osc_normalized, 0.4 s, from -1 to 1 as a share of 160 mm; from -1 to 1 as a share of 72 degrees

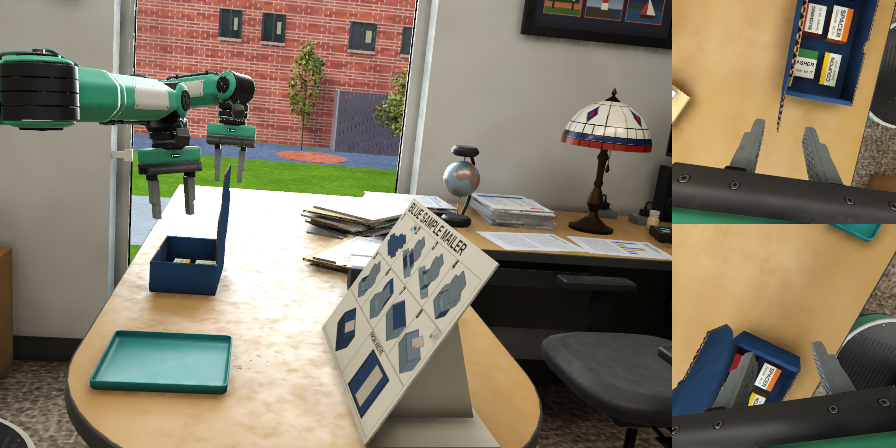R 579 -161 189, 11 -9 -99, -87 -50 -5, 59. L 691 138 210, -2 -21 -98, -99 10 0, 40. Base. Camera 628 -1559 502, 19 96 -22, 98 -17 9

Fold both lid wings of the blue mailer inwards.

[0.412, 0.096, 0.094, 0.038, 0.034, -0.365, -0.07, 0.004, 0.005, -0.003, 0.000, 0.004, -0.004, 0.27, 0.000, 0.000, 0.000]
